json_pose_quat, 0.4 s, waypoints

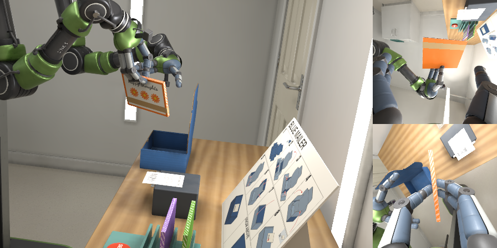R 513 -237 315, 34 21 -92, -44 -83 -35, 3, tips 0 -10 145, 12 9 147, -12 9 146. L 516 -112 287, -24 -91 -34, 97 -26 0, 126, tips 0 87 138, 12 -87 139, -12 -86 139. Base. Camera 722 -1307 503, -7 96 -27, 99 10 9
{"right": {"position": [0.513, -0.237, 0.315], "rotation": [0.147, -0.946, 0.252, -0.140], "gripper": 0.003, "thumb": [0.000, -0.010, 0.145], "index": [0.012, 0.009, 0.147], "middle": [-0.012, 0.009, 0.146]}, "left": {"position": [0.516, -0.112, 0.287], "rotation": [0.350, 0.649, 0.499, -0.455], "gripper": 0.126, "thumb": [0.000, 0.087, 0.138], "index": [0.012, -0.087, 0.139], "middle": [-0.012, -0.086, 0.139]}, "base": [0.000, 0.000, 0.000]}

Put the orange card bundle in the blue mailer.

{"right": {"position": [0.495, -0.184, 0.339], "rotation": [0.188, -0.958, 0.156, -0.153], "gripper": 0.000, "thumb": [0.000, 0.008, 0.136], "index": [0.012, -0.007, 0.140], "middle": [-0.012, -0.006, 0.139]}, "left": {"thumb": [0.000, 0.087, 0.139]}}
